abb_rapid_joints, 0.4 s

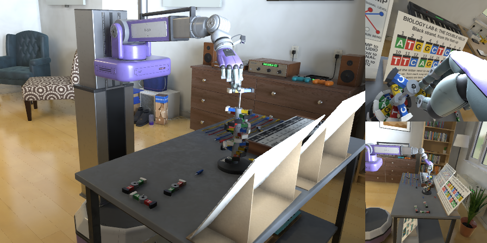R joints 9 95 82 -15 -59 33, 715 -136 298, 7 6 -100, 79 -61 2, 8, tips 14 36 122, 23 59 122, 6 58 124, -8 28 64, -17 31 56. Torso joints 706. Base. Camera 1260 -1090 525, -60 74 -31, 77 63 3
MoveAbsJ [9.5,94.9,82.4,-15.2,-59.3,33.2], vmax, fine, tool0;
g_MoveTo 8.3;
Set_thumb [14.1,35.5,122.0];
Set_index [23.5,59.5,122.3];
Set_middle [5.9,58.2,123.5];
Set_ring [-8.2,28.4,63.7];
Set_little [-17.3,31.4,56.2];
Set_torso [706.5];
Set_base [0.0,0.0,0.0];

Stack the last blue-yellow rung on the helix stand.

MoveAbsJ [9.5,93.0,81.2,-15.4,-57.4,33.7], vmax, fine, tool0;
g_MoveTo 0.0;
Set_thumb [15.1,53.8,114.9];
Set_index [23.1,54.5,121.3];
Set_middle [5.2,45.2,117.5];
Set_ring [-8.7,28.8,62.4];
Set_little [-16.7,31.4,57.0];
Set_base [0.0,0.2,0.0];
